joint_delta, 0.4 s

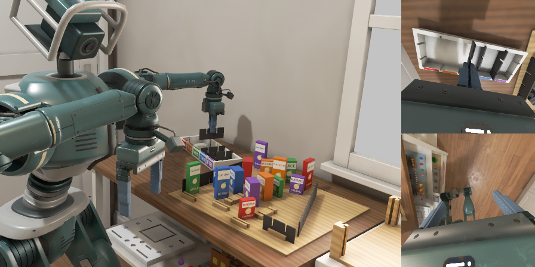R joints 112 54 -90 120 -70 98 -112, 364 -202 243, 0 0 -100, 0 -100 0, 110. L joints 97 113 -94 68 -94 91 2, 146 749 111, 0 0 -100, 73 -69 0, 3. Torso joints 393. Base. Camera 798 -959 647, -36 88 -29, 92 39 4

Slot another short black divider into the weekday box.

L498524469496510467492497 B500500500
